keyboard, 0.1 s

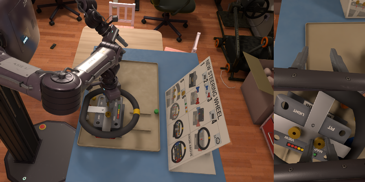R -54 826 641, 0 100 0, -48 0 88, 23. L -4 787 977, 74 66 -14, -18 0 -98, 48. Base. Camera 919, 6 75 66, 100 -8 0

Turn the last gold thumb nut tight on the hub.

R> z11
